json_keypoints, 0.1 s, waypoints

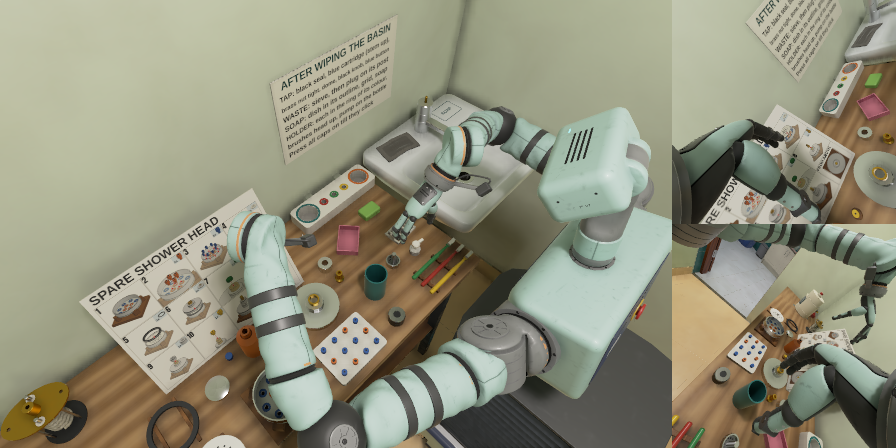R 368 103 262, 0 0 -100, 18 98 0, 68, tips 13 -1 105, 20 79 106, 6 80 106. L 519 382 314, 0 0 -100, -94 34 0, 81, tips 13 10 103, 18 -89 104, 3 -90 105. Base. Camera 100 564 968, 45 -40 -80, -69 -72 -4
{"right": {"points": [367.4, 103.2, 381.6, 359.8, 59.3, 261.8, 376.0, 145.9, 261.5], "thumb": [12.9, -1.0, 104.8], "index": [19.9, 79.5, 105.6], "middle": [5.6, 80.2, 105.6]}, "left": {"points": [519.7, 382.3, 433.5, 472.2, 399.7, 313.6, 566.7, 365.3, 313.4], "thumb": [12.7, 10.3, 103.3], "index": [17.8, -89.0, 104.3], "middle": [3.4, -89.5, 105.2]}, "base": [0.0, 0.0, 0.000]}

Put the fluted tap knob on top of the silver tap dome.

{"right": {"points": [327.0, 177.8, 317.7, 317.7, 134.6, 197.7, 337.1, 220.9, 197.7], "thumb": [13.1, -1.2, 105.1], "index": [19.9, 79.6, 105.6], "middle": [5.6, 80.3, 105.6]}, "left": {"points": [520.0, 382.2, 433.7, 472.2, 399.2, 313.9, 566.6, 364.6, 313.5]}, "base": [0.1, -0.1, 0.001]}
